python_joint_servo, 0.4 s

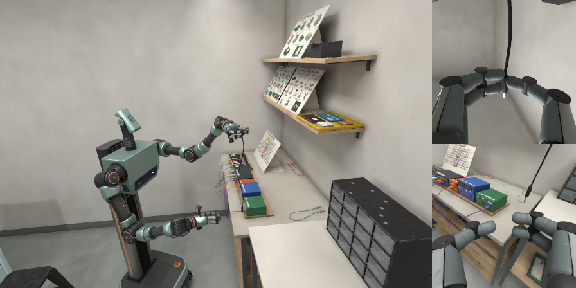R joints 18 6 96 69 -64 21, 631 -83 1001, 56 81 -20, 83 -52 22, 21, tips 0 -20 129, 12 19 130, -12 18 131. L joints 85 -11 55 43 -59 -118, 776 -33 1456, 69 -73 0, 73 69 0, 3, tips 0 12 130, 12 -7 130, -12 -9 131. Torso joints 689. Base. Camera 1035 -1017 1800, -35 87 -35, 93 35 -8
right.servo_j([0.317, 0.107, 1.684, 1.206, -1.121, 0.375])
right.gripper.move(0.021)
right.move_thumb(0.000, -0.020, 0.129)
right.move_index(0.012, 0.019, 0.130)
right.move_middle(-0.012, 0.018, 0.131)
left.servo_j([1.479, -0.191, 0.954, 0.753, -1.024, -2.052])
left.gripper.move(0.003)
left.move_thumb(0.000, 0.012, 0.130)
left.move_index(0.012, -0.007, 0.130)
left.move_middle(-0.012, -0.009, 0.131)
torso.move(0.689)
base.move(0.000, 0.000, 0.000)

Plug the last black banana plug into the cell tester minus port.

right.servo_j([0.507, 0.064, 1.425, 1.189, -0.988, 0.525])
right.move_index(0.012, 0.019, 0.131)
left.servo_j([1.492, -0.182, 0.986, 0.736, -1.057, -2.014])
left.gripper.move(0.000)
left.move_thumb(0.000, 0.001, 0.122)
left.move_index(0.012, 0.000, 0.126)
left.move_middle(-0.012, 0.001, 0.126)
